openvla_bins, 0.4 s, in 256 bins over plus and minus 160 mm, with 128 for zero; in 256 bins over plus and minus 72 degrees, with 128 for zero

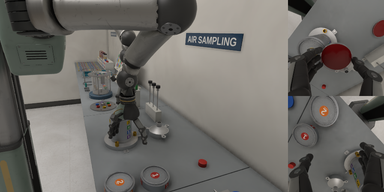R -62 163 750, -1 95 32, -91 -14 40, 124, tips 0 -72 144, 23 70 146, 0 70 146, -23 70 146. L -83 32 969, -2 95 31, 43 -27 86, 82, tips 0 51 145, 23 -43 147, 0 -48 147, -23 -43 147. Base. Camera 527, 2 -95 -32

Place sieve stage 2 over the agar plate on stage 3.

124 189 71 128 128 128 250 128 128 128 128 128 128 128 128 128 128 128 128 108 148 78 128 128 128 136 128 128 128 128 128 128 128 128 128 128 128 128 128 128 128
